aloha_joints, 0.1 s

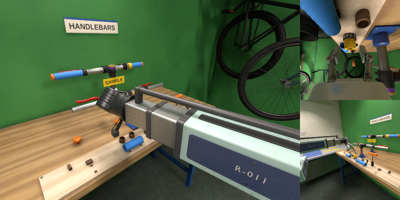R joints -9 88 65 65 -44 -96 98, 632 -65 864, 0 -71 -71, 100 0 0, 54. Torso joints 553. Base. Camera 212 314 1242, 65 -63 -42, -68 -73 3
[-0.162, 1.541, 0.065, 0.065, -0.775, -1.667, 1.711, 0.57, 0.553, 0.000, 0.000, 0.000]

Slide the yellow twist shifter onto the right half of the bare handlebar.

[-0.135, 1.512, 0.064, 0.064, -0.775, -1.627, 1.712, 0.57, 0.553, 0.000, 0.000, 0.001]
